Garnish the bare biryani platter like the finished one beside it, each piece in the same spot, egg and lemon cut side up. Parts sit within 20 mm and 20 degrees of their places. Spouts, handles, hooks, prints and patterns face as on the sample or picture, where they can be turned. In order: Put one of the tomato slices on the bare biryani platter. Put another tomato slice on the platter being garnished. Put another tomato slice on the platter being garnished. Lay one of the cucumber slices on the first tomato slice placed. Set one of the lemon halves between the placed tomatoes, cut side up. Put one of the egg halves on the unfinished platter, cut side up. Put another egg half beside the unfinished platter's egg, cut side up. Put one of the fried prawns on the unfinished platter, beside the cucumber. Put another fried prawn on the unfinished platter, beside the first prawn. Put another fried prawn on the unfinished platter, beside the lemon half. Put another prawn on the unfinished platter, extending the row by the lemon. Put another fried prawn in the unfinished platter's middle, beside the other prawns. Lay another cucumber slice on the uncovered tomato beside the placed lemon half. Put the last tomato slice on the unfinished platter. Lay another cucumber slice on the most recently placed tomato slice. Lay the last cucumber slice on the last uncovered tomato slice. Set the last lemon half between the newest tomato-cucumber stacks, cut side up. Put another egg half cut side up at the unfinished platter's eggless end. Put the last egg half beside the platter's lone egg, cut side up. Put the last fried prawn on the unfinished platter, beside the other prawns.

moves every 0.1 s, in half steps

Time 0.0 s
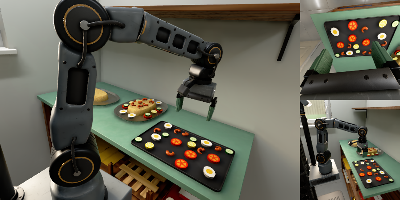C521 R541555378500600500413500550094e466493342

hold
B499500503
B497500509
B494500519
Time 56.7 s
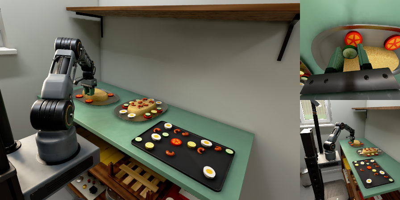C521 R401602523500600500407500537034e411518446

R487520510500498500500
R497508503
hold
hold
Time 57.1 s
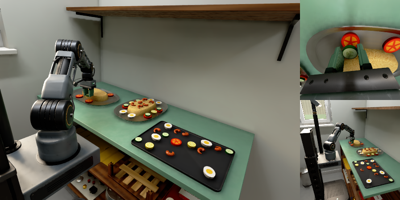C521 R400604524500600500407500537034e410520448

hold
R496512502
R494526502
R495536504
R499534503
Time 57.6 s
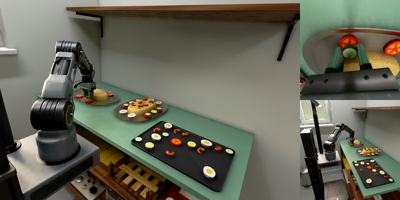C521 R399609525500600500407500537034e409522449

R500526500
R499516498
R501510497
R502506499500500500511
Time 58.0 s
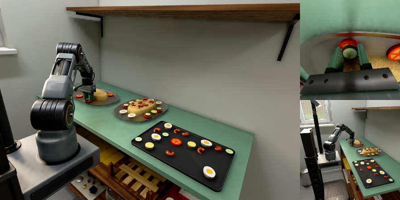C521 R399613524500600500407500537034e409524450

hold
hold
R500500500
hold
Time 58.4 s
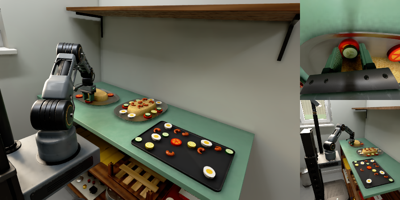C521 R399613524500600500407500537045e409524450

hold
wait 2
R502482499
R507462495
R530446478500506500500
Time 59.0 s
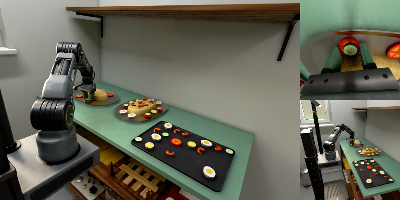C521 R399609524500600500407500537045e410522449

R557448460498512501504
R581458445497516503500
R596474435496518502500
R602488430496522502500
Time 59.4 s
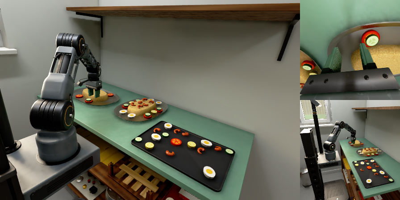C521 R412601516499600499411499545045e417512440

R605496426496526502500
R605498426494528502500
R605498426494528502500
R604498429494530502500
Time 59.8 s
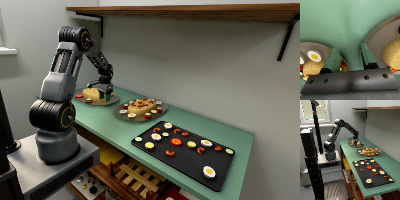C521 R434600501497600496420500561049e425505430

R604500427496530502500
R604500427495532504500
R605500426495534504500
R606500428495534504500
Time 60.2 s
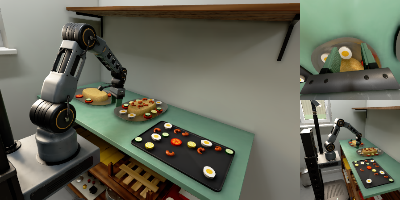C521 R455600486493600495436499577049e433503423

R604500429495534504500
R604498429495536504500
R606498428497536503500
R604500429497536503500
